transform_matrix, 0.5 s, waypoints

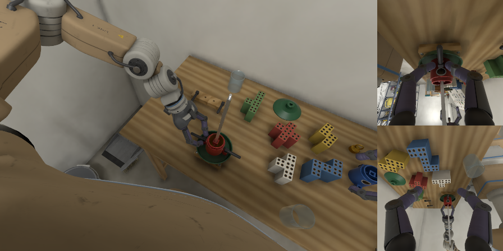R 333 -295 185, 8 44 -89, -98 19 0, 73, tips 0 -46 146, 0 44 146. L 332 84 63, -4 -56 -83, 99 -12 3, 19, tips 0 18 146, 0 -17 146. Base. Head 23 60. Camera 79 24 591, 46 20 -87, 39 -92 0
right matrix: -0.165 -0.983 0.084 0.333 -0.877 0.186 0.443 -0.295 -0.451 -0.001 -0.892 0.185; gripper: 0.073; thumb: 0.000 -0.046 0.146; index: 0.000 0.044 0.146
left matrix: 0.115 0.992 -0.043 0.332 0.823 -0.119 -0.555 0.084 -0.556 0.029 -0.831 0.063; gripper: 0.019; thumb: 0.000 0.018 0.146; index: 0.000 -0.017 0.146
base: 0.000 0.000 0.000
head: 0.406 1.048

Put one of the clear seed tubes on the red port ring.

right matrix: 0.438 -0.849 -0.295 0.255 -0.704 -0.528 0.475 -0.279 -0.559 0.000 -0.829 0.126; gripper: 0.074; index: 0.000 0.045 0.146
left matrix: -0.098 0.992 0.082 0.353 0.857 0.126 -0.501 0.159 -0.507 0.021 -0.862 0.142; gripper: 0.020; thumb: 0.000 0.019 0.146; index: 0.000 -0.018 0.146
